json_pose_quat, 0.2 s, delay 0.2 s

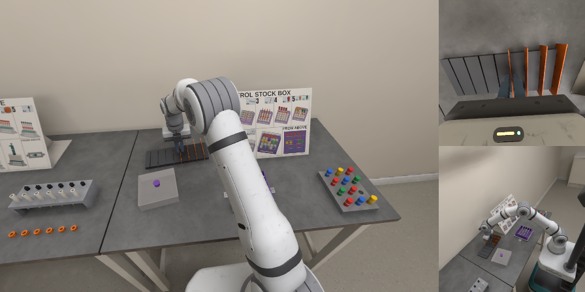R 641 240 843, 0 0 -100, 10 -100 0, 8. Base. Camera 6 140 1439, 73 -9 -68, -12 -99 0
{"arm": {"position": [0.641, 0.240, 0.843], "rotation": [0.000, -0.999, -0.049, 0.002], "gripper": 0.008}, "base": [0.000, 0.000, 0.000]}

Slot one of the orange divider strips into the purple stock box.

{"arm": {"position": [0.641, 0.240, 0.841], "rotation": [0.000, -0.999, -0.050, 0.002], "gripper": 0.000}}
